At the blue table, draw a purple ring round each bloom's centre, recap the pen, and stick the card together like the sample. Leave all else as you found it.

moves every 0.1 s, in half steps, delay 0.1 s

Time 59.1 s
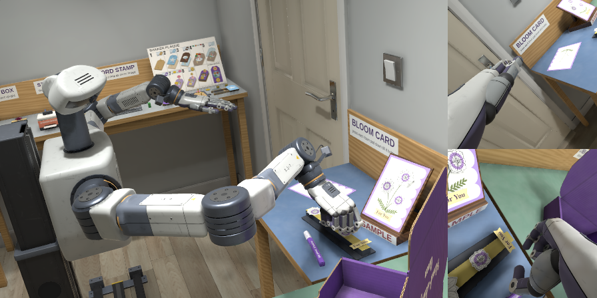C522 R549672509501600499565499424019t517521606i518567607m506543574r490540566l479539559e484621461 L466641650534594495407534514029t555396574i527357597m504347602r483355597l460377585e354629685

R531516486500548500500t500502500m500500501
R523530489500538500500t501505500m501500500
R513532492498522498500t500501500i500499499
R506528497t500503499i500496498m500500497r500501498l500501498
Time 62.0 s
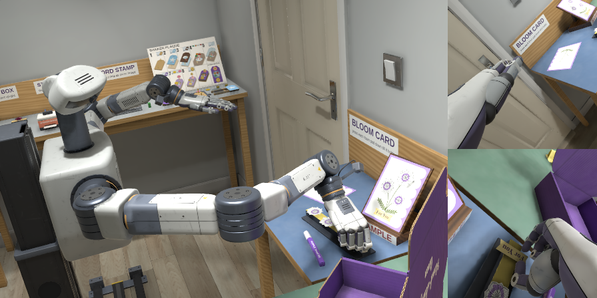C522 R555683507500600498541498409006t517531607i518562608m506543574r490540566l478539560e488628470 L466641650534594495407534514029t555396574i527357597m504347602r483355597l460377585e354629685

Rt500496500i500495500
Ri500495500
R500500500t501501499i500498499
R500498502t501506498i501497497m500500497r500500497l501501498
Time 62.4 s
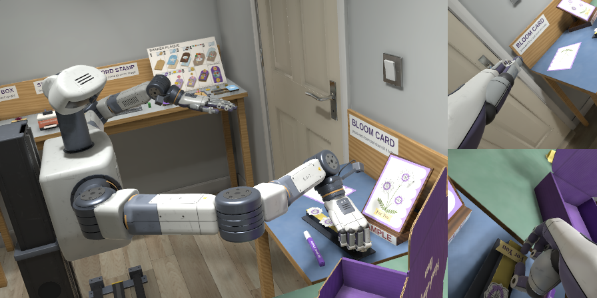C522 R555683506501600498541498409007t517529607i518558609m506543574r490540566l478539560e488628470 L466641650534594495407534514029t555396574i527357597m504347602r483355597l460377585e354629685

R500494502l501500497
R500490500t500504499i500497499m500500497r500500497l501500497
R500488500m500500497r500500497l500500498
R500484500m500500497r500500497l500500498
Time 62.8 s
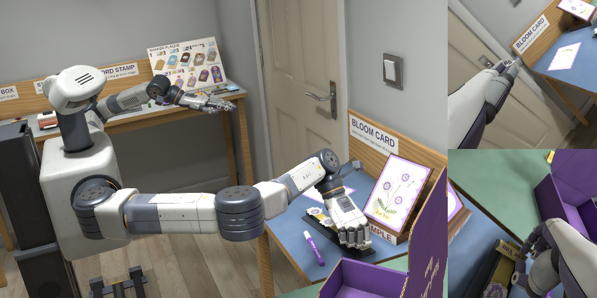C522 R555682507501600498541498409003t518533606i518558608m507543570r490540562l479539556e488627470 L466641650534594495407534514029t555396574i527357597m504347602r483355597l460377585e354629686

R500478500i501496498m500500497l500500498e498484498
R500468500e498476500
R500460500m500501498r500501498l500501498e498478500
R500472500
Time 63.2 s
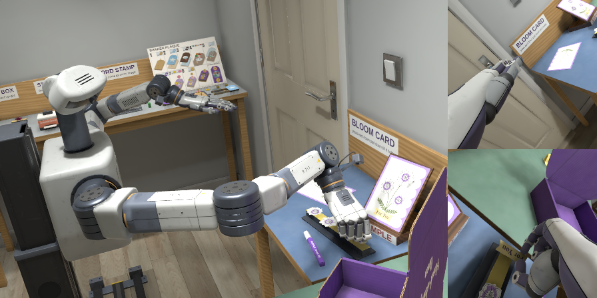C522 R555675507501600498541498409003t518533607i519558608m507544567r490540560l479540554e488623470 L466641650534594495407534514029t555396574i527357597m504347602r483355597l460377585e354629685

hold
Rm500500499r499501499
hold
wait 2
B500503505
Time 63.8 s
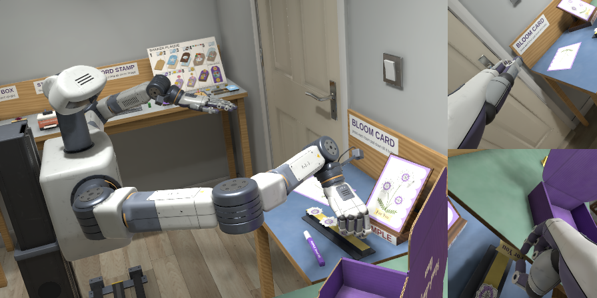C522 R555674507501600498541498409003t518533607i519558608m507544566r490541558l478540553e488623470 L466641650534594495407534514029t555396574i527357597m504347602r483355597l460377585e354629685

B500511519
B500522537
B501530549
B502531551
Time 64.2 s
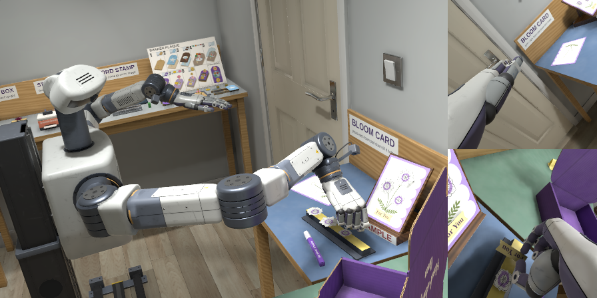C522 R556674526500600499548499412003t518533607i519558608m507544566r490541558l478540553e492623489 L456640662534594498406534507029t555396574i527357597m504347602r483355597l460377585e339629691

B502524540
B502513522
hold
hold
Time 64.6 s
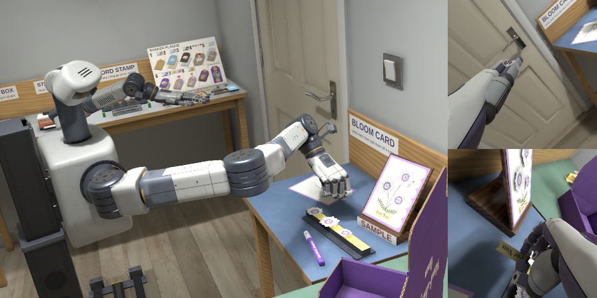C522 R554674555501600498557498418003t518533607i519558608m507544566r490541558l478540553e495623506 L441641680535594500406535497029t555396574i527357597m504347602r483355597l460377585e326629695

hold
hold
hold
hold
